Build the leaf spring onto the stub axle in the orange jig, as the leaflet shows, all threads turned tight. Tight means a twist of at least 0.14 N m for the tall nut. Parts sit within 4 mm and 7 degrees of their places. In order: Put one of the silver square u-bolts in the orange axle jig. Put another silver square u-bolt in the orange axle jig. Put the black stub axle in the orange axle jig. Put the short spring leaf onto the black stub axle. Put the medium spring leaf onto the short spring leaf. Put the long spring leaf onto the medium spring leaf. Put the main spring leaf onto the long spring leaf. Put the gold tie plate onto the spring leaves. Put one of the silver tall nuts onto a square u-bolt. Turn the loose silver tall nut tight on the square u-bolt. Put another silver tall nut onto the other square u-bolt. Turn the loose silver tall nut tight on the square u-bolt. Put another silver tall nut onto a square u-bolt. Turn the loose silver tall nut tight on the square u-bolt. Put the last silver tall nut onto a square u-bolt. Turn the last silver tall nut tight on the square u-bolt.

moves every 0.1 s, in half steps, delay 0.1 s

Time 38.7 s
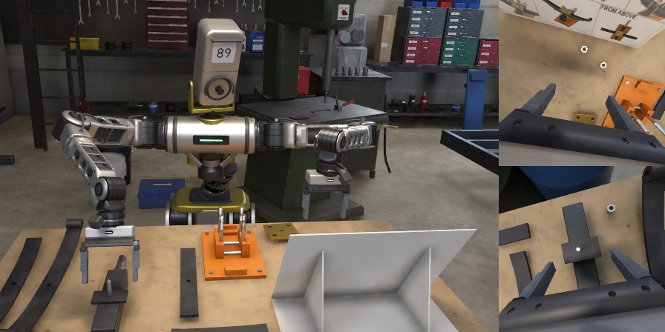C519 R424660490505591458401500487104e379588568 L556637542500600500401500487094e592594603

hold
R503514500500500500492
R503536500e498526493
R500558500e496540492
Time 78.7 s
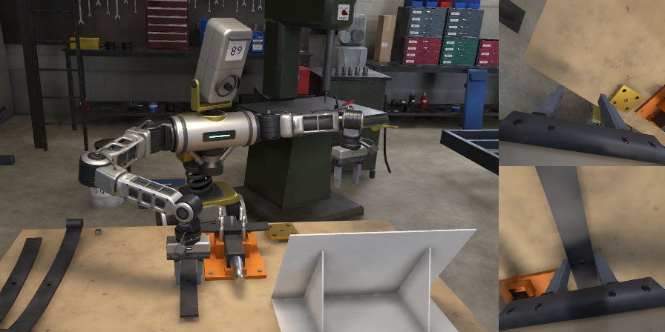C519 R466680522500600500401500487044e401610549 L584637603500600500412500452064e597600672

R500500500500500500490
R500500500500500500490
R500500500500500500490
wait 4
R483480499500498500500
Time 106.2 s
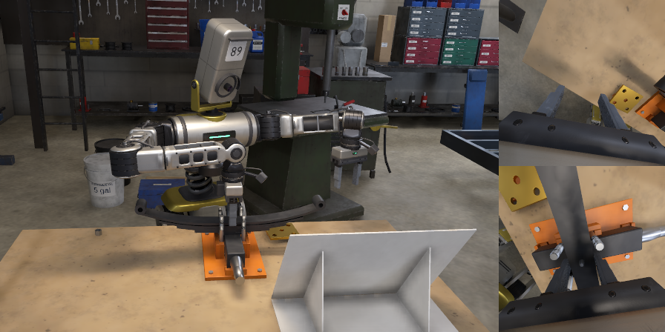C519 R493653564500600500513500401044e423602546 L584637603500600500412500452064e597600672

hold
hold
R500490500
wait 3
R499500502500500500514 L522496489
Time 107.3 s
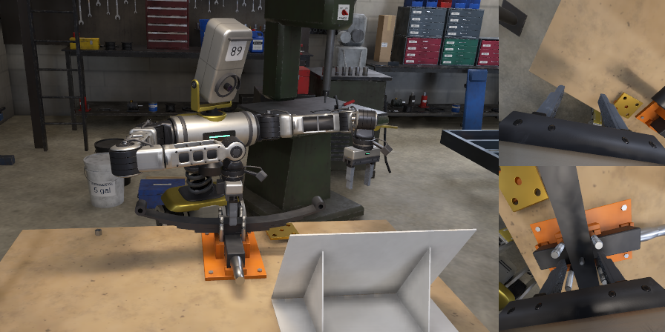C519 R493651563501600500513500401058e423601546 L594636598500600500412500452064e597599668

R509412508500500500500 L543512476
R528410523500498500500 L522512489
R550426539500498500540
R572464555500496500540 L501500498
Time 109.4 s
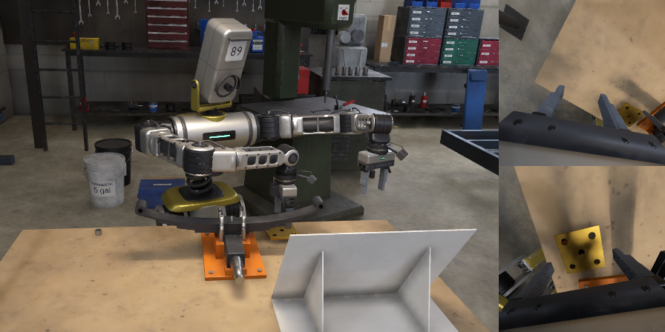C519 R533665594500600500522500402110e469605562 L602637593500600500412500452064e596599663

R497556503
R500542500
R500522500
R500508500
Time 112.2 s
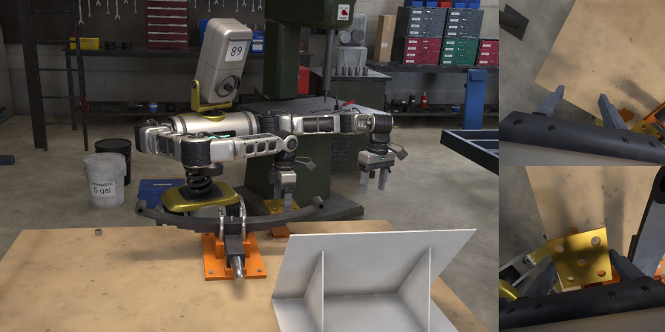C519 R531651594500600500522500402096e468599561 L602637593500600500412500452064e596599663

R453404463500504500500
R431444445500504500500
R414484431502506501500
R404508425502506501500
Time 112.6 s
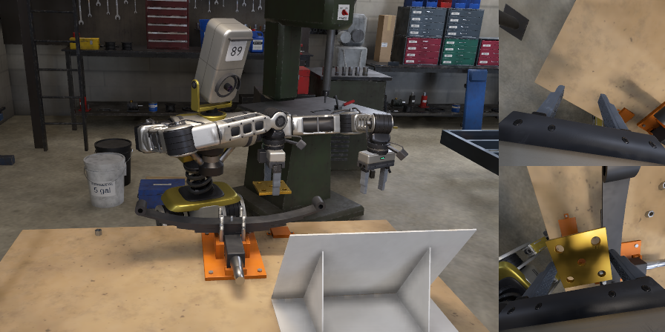C519 R520635585501600500519499402096e457590556 L602637593500600500412500452064e596599663

R404512425499506502500
R410514430499506502500
R418516437502506501500
R439520452
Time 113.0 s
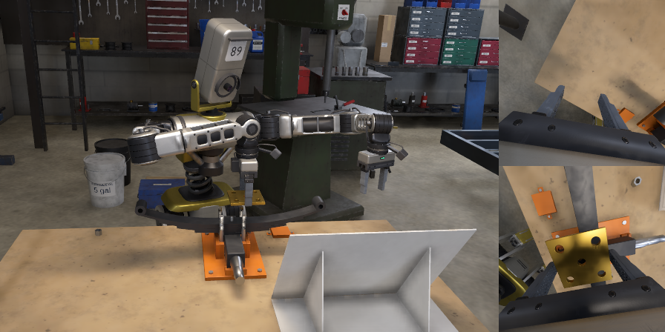C519 R500638569500600500515500401096e435593548 L602637593500600500412500452064e596599663

R460522470500502500500
R482514487
hold
hold
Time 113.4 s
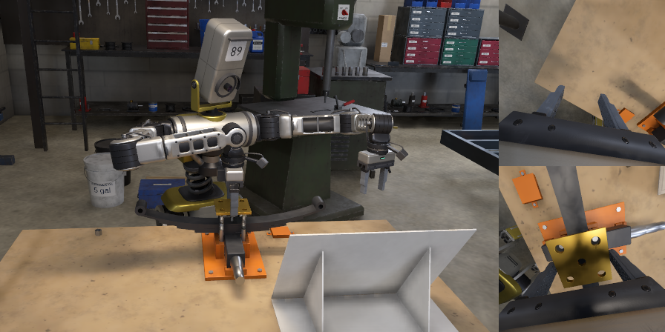C519 R493642564500600500513500401096e423597546 L602637593500600500412500452064e596599663

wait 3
R502498501
hold
R500498500
hold
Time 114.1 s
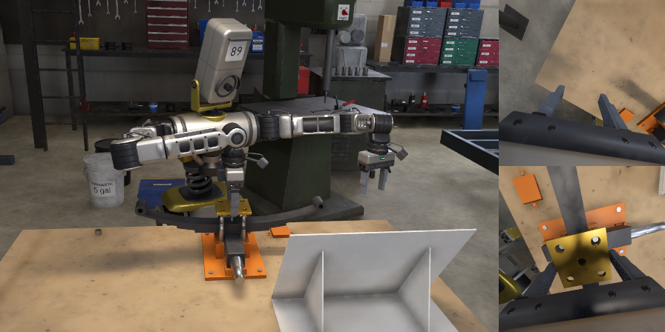C519 R493642564500600500513500401096e424597546 L602637593500600500412500452064e596599663

hold
R498502499
R497506500499502502500e497496500
R497506500e500498500
R500504500
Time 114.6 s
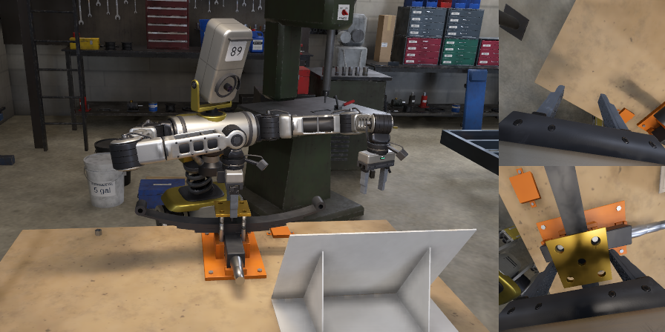C519 R493644563500600500513500401096e423597546 L602637593500600500412500452064e596599663

R500506500
R500508500
R500508500
R500510500
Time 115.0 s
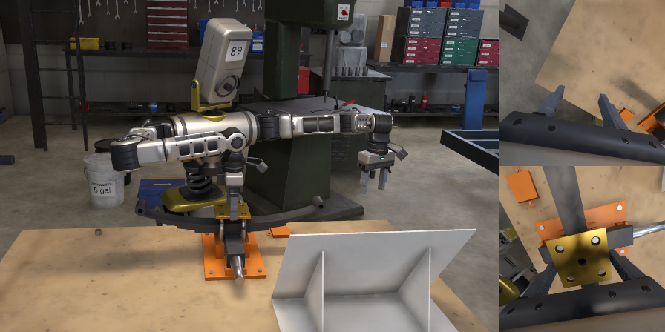C519 R493646563500600500513500401096e423598546 L602637593500600500412500452064e596599663

R499510502
R500512500
R502512501
R502512501
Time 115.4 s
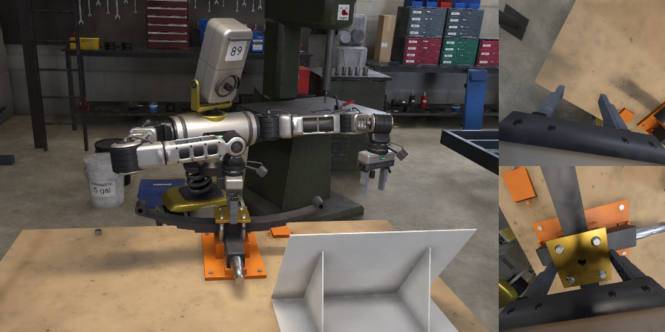C519 R493649563500600500513500401096e423600546 L602637593500600500412500452064e596599663

R500510500
R500510500
R500508500
R499504502
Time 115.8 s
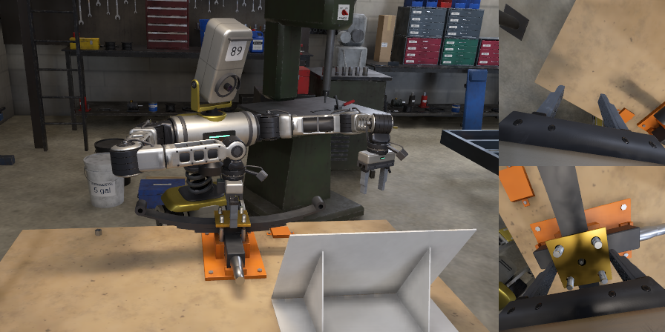C519 R493652563500600500513500401096e423601546 L602637593500600500412500452064e597599663

R499500502
hold
hold
R500502500500500500514
hold
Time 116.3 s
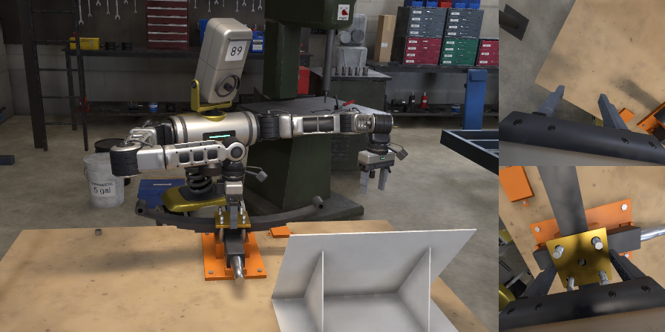C519 R493652563500600499512499401096e423602546 L602637593500600500412500452064e597599663

hold
hold
R500488500
R500464500
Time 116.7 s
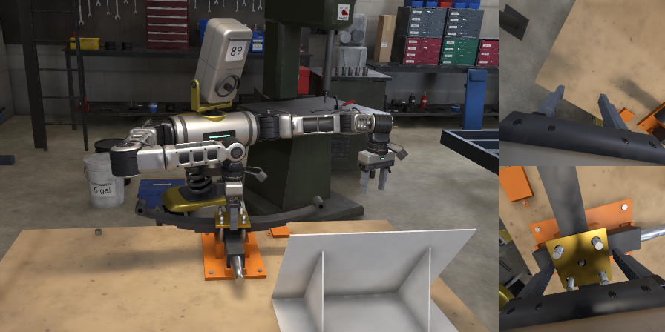C519 R493652563500600500512500401110e423602546 L602637593500600500412500452064e597599663

R498434499500498500500
R494408495500496500500
R484398482500492500500e485446508
R467402462500484500500e464436515
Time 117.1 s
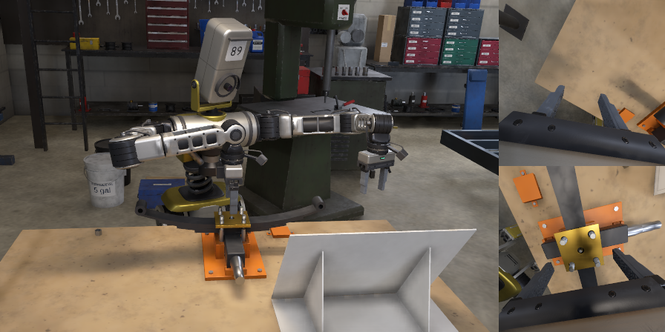C519 R492637563500600499515499401110e423596546 L602637593500600500412500452064e597599663

R448428441500476500460e444456514
R431468424502468501460e429478514
R424504413502464501460e423502511
R422526412500464500470e426520511
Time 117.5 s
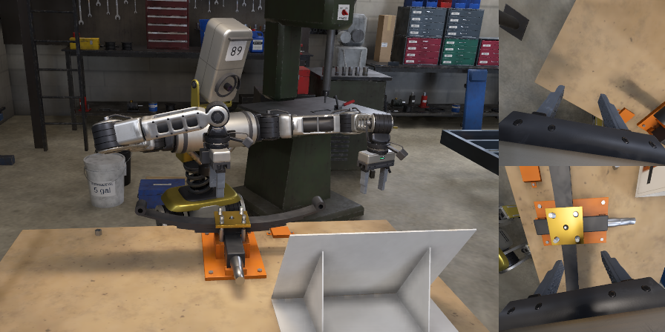C519 R480625549500600500533500406067e412587549 L602637593500600500412500452064e597599663

R424538413499464502500e435534509
R424542413499464502500
R424540413500464500500
R423540415500464500500
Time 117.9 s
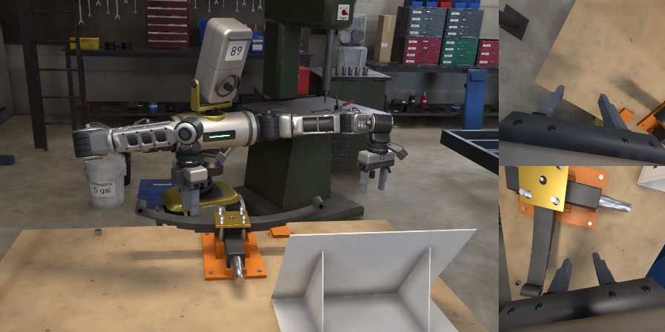C519 R464633531500600500557500418040e398593551 L602637593500600500412500452064e597599663

R423540415499464502500
R424542413497462500500
R424542413497462500500
R424540413499464502500
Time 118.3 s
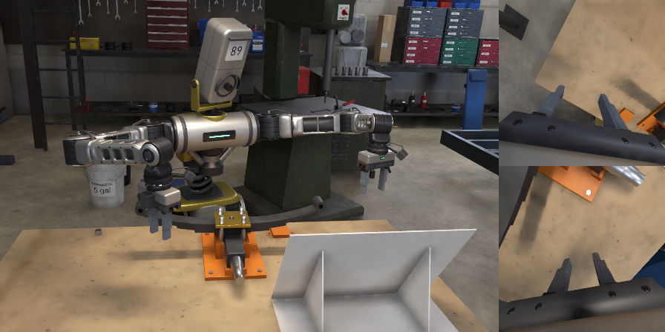C519 R447641512500600500577500436040e390599553 L602637593500600500412500452064e597599663

R425540414499464502500
R425540412495464503500
R425540409482462506500
R423540405467462512500e489508504
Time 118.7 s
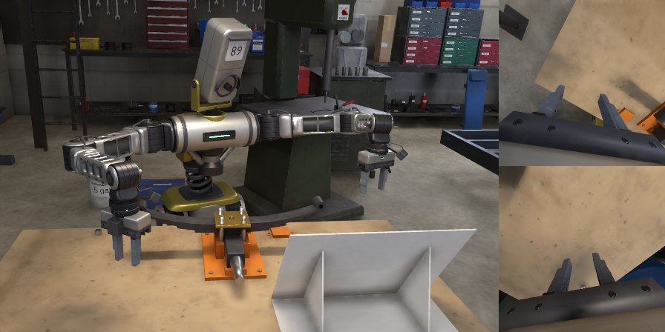C519 R431650494499600498591500458040e389602553 L602637593500600500412500452064e597599663

R423540402456464515500e476506514
R424536400447464513500e463516519
R430536403447464511500
R435536409454468506500
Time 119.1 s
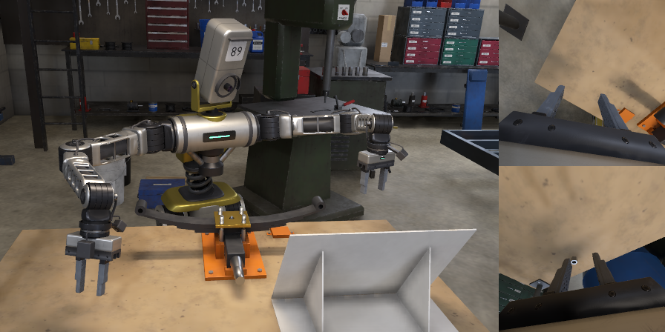C519 R414659473495594466599500483040e385605555 L602637593500600500412500452064e596600663

R449536427466474503500
R466530451479480501500
R485522472487488500500
R495510488
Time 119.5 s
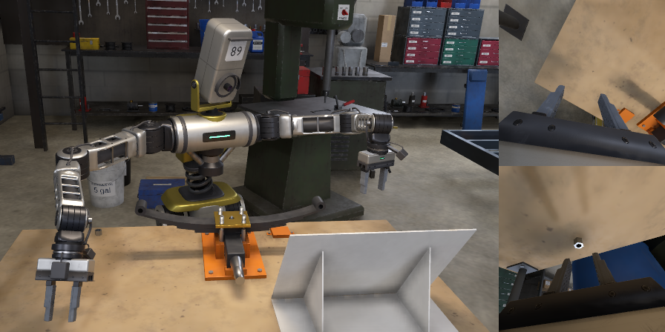C519 R404666460500585447600500501040e382610557 L602637593500600500412500452064e596599663

hold
R503498500
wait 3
R503500500
hold
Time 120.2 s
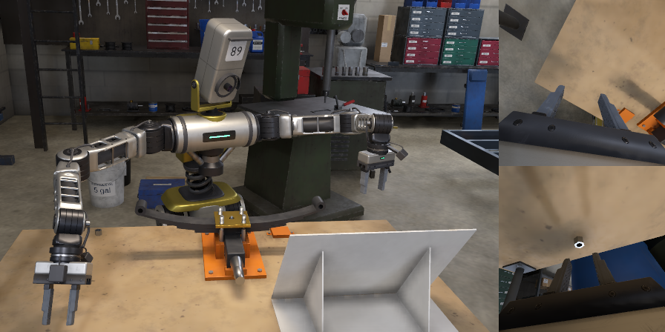C519 R404667459501584445600500501040e382611557 L602637593500600500412500452064e596599663

hold
hold
R498528499500500500492
R497552497
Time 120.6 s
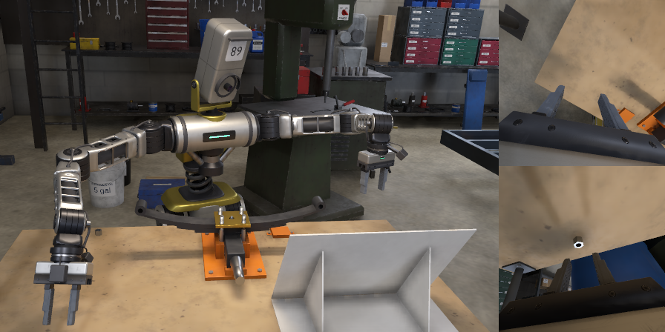C519 R404667459501584445600500501040e382611557 L602637593500600500412500452064e596599663

R497558497
R501542498
R500524500
hold
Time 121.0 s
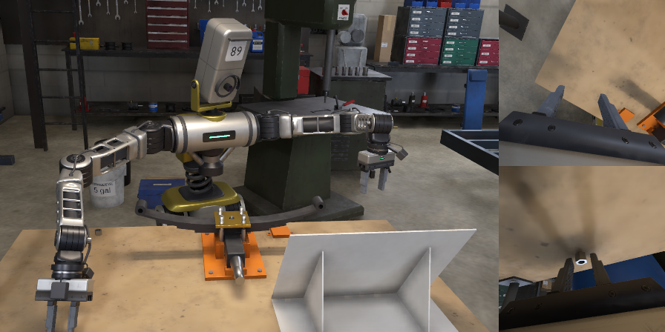C519 R404677458501584445600500501032e384615556 L602637593500600500412500452064e596599663

hold
R500498500500500500468
hold
R500500500
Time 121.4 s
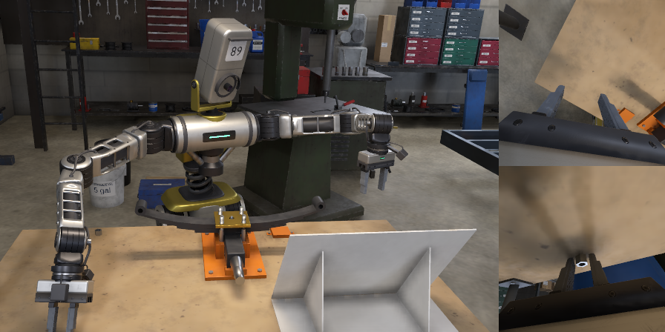C519 R404678458501584445600500501018e385615556 L602637593500600500412500452064e596599663

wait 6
R498500499
hold
hold
hold
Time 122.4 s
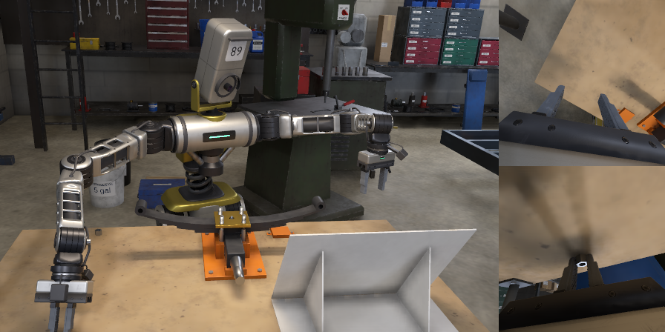C519 R403678458501584445600500501018e385615556 L602637593500600500412500452064e596599663

R505478504500498500500
R514454509500494500500
R539438525501488498500
R568438541501480498500
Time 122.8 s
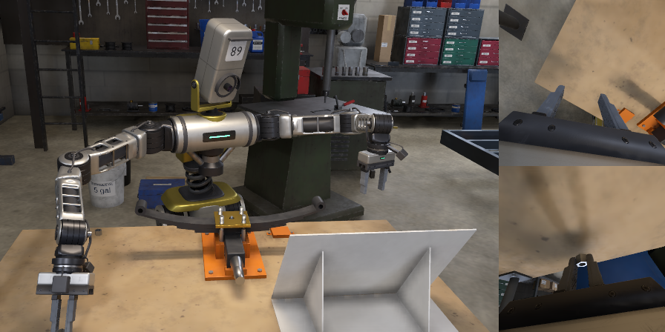C519 R406672460502584445600500504018e383613557 L602637593500600500412500452064e596599663

R589446553500472500500
R598454558500468500500
R604462563502468501500
R604466566500468500500e497484500
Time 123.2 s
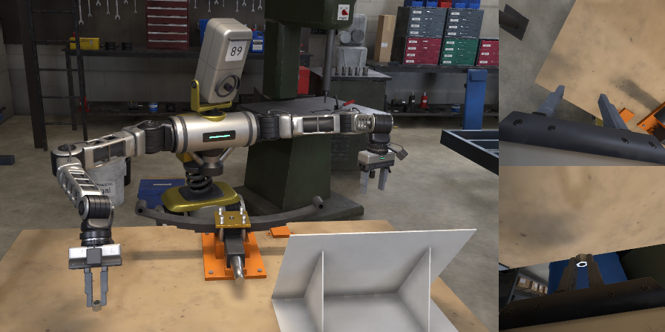C519 R424661471513584447597500524018e378609560 L602637593500600500412500452064e596599663

R603470567500466500500
R599468572501466498500
R595470579503466500500
R590466583500466500500
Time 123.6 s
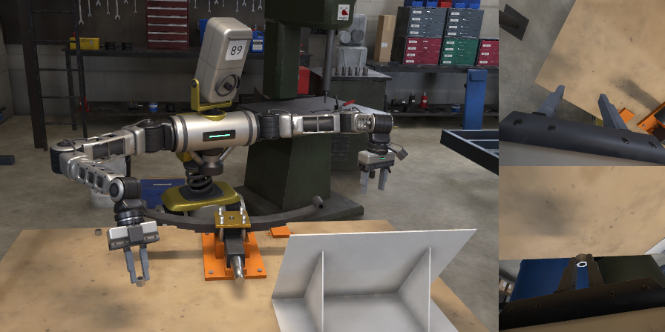C519 R446654486526584452588500547018e377607560 L602637593500600500412500452064e597599663

R585468589500464500500
R578468594501466498500
R570466600501466498500e503484500
R563466602500466500500
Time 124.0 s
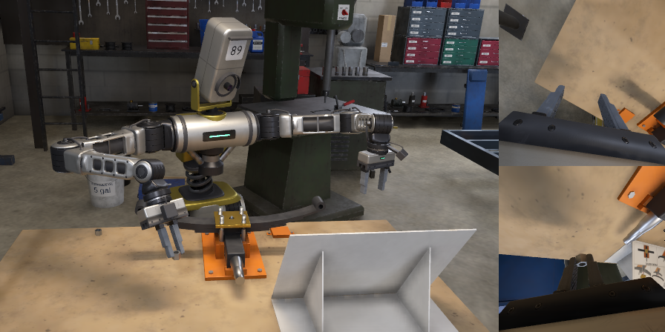C519 R463647505537584459574500567018e378605560 L602637593500600500412500452064e597599663

R557468607502466501500
R553470609503466500500
R550470612501466498500
R547470612500468500500
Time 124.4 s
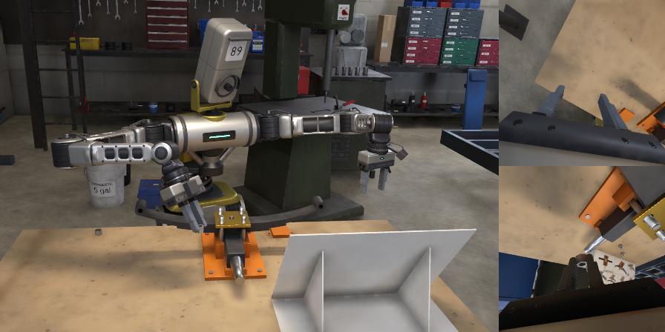C519 R475640528546584470555500584018e379602559 L602637593500600500412500452064e596599663

R544474610500470500500
R540480599500470500500e524480486
R530490577503476500500
R522500552503484500500
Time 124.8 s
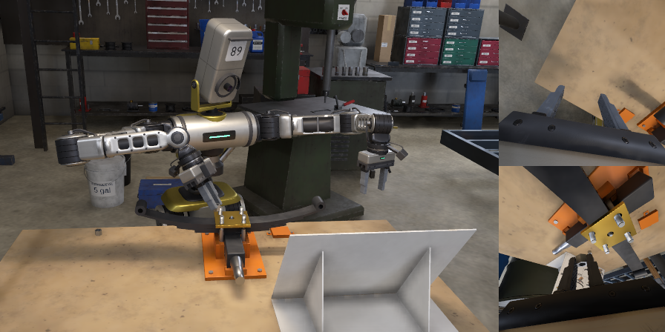C519 R484635550551584480535501594018e384599557 L602637593500600500412500452064e596599663

R512504526
R504502508500498500500
R500500500
hold
R501502498
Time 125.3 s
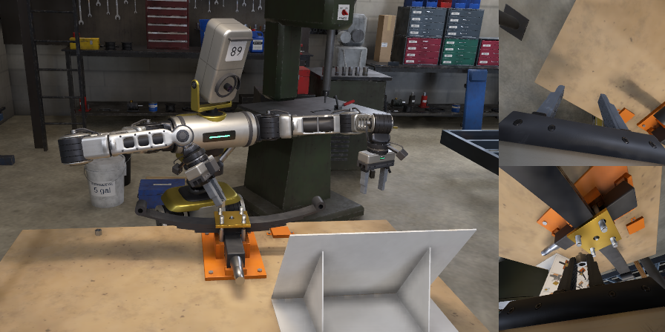C519 R486635555552584483531500595018e386598555 L602637593500600500412500452064e596599663

R503510497
R504520495
R503526497
R501526498
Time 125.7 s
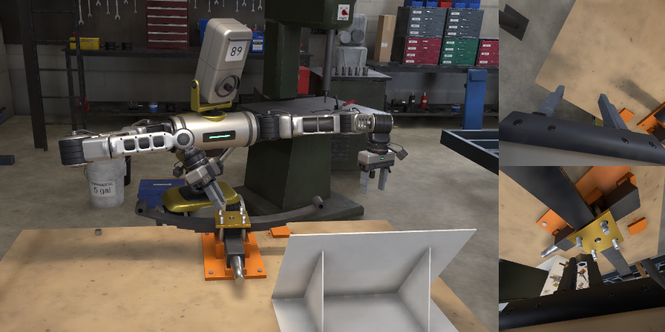C519 R486638555552584483531500595018e387599555 L602637593500600500412500452064e596599663

R500522500
R500516500
R500512500
R500512500
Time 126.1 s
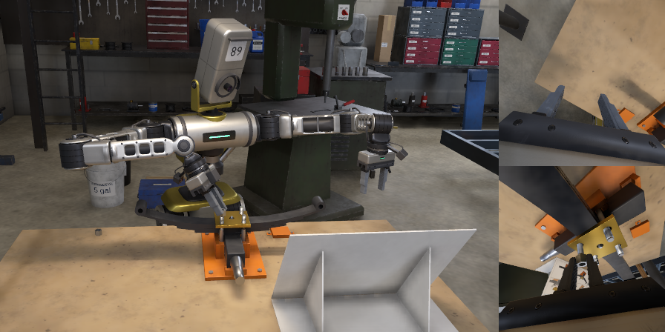C519 R486642555552584483531500595018e387601555 L602637593500600500412500452064e596599663

R500514500
R500516500
R498514499
R499512502
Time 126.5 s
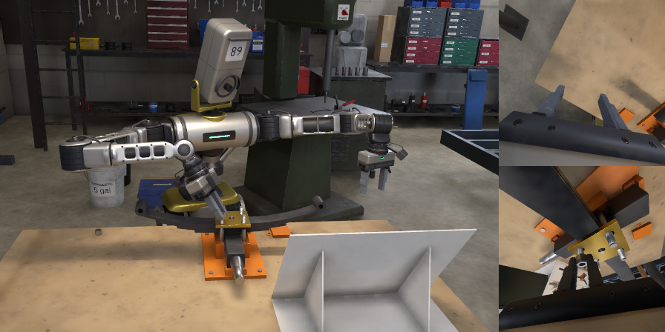C519 R486645554552584483531500595018e386603555 L602637593500600500412500452064e596599663

R499510502
R500506500
hold
hold
R501504498500500500511
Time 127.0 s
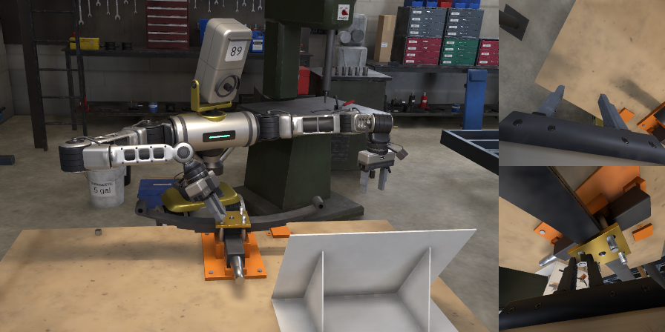C519 R486647555552584483531500595018e386604555 L602637593500600500412500452064e596599663

hold
hold
hold
R500500500504500511500
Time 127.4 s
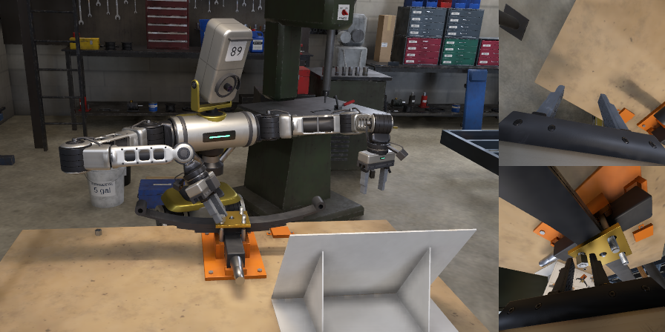C519 R486647554552584483531500595029e386604555 L602637593500600500412500452064e596599663

R500500500508500530500
R500500500514500546500
R499500502516500550500
R497500500516500550500
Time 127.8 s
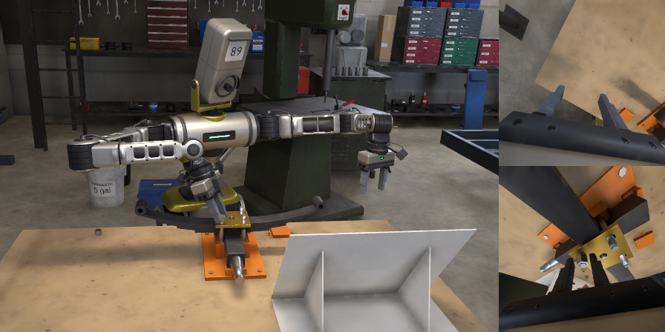C519 R486647554535593489531500595029e395600551 L602637593500600500412500452064e596599663

R497500500516500550500e589468483
R500500500512500539471
R502500501505500519500
hold
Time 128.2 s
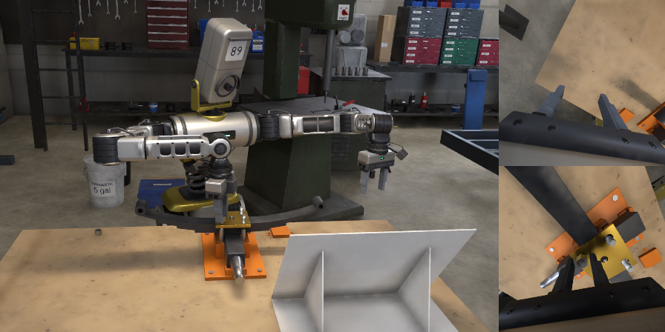C519 R486647555502600499531500595021e413594547 L602637593500600500412500452064e596599663

hold
R498500499500524500500
R498500499502568501500
R498500499502602501500
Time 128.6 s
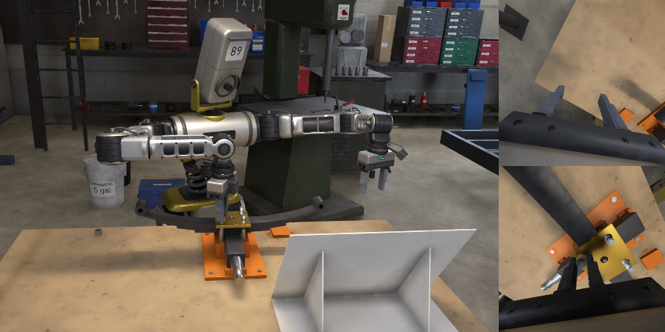C519 R486647555501600500537500593018e414594547 L602637593500600500412500452064e596599663

R500500500500612500500e500486503
R500500500500614500500
R500500500500614500500
R500500500500614500500
